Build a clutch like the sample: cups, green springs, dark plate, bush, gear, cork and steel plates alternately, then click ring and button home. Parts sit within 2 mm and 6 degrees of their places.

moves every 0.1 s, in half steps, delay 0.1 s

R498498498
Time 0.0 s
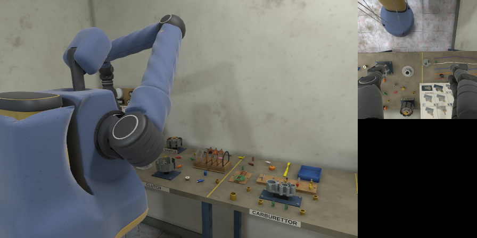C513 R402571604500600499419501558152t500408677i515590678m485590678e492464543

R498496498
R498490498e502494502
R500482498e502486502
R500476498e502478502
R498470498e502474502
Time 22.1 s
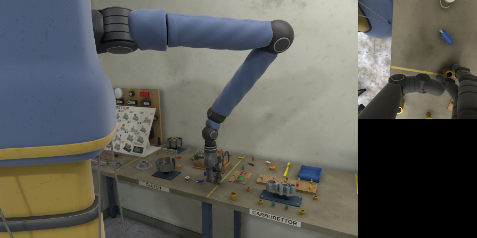C513 R532648543501600497543502590023t500531624i515595676m485559678e586479499

hold
Rt500499498
Rt500499497i500492502m500506500
hold
Ri500493502
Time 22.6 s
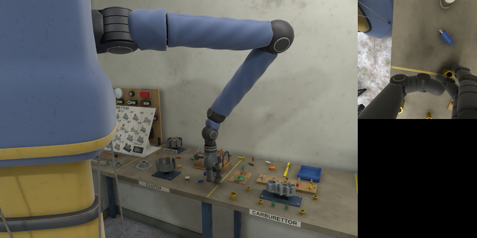C513 R532648543501600497543502590023t500531623i515593677m485560679e586479499

Ri500494501m500505499
Ri500492501m500508498
Rt500500501i500490502m500510498
Rt500500502i500488503m500513498
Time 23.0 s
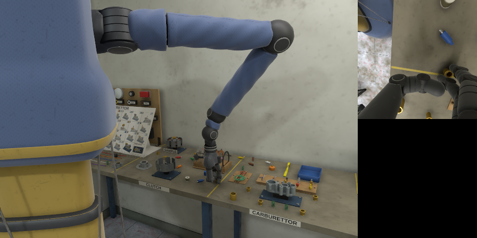C513 R532648543501600497543502590021t500531622i515588677m485562678e586479499

Rt500501502i500487504m500515497
Rt500501502i500486505m500517497
hold
hold
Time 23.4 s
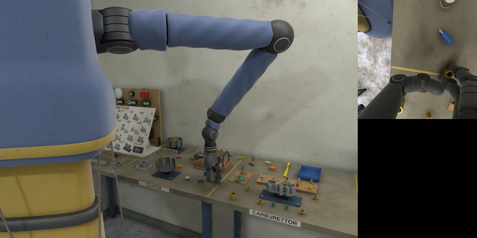C513 R532648543501600497543502590022t500532624i515589677m485563678e586479499

hold
R498494498
R498488498
R498462498
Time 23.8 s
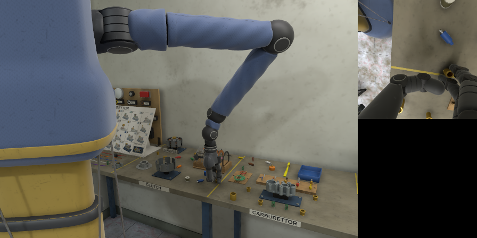C513 R532648543501600497543502590021t500532625i515589677m485564678e586478499

R496434500
R484416506
R466414515
R441434533498498500500
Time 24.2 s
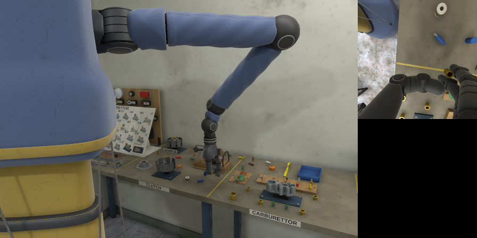C513 R531636543501600498543502590021t500532625i515589677m485564678e587475489

R423460549498496500500
R411472558
R411476556500496498500
R409476552500496500500
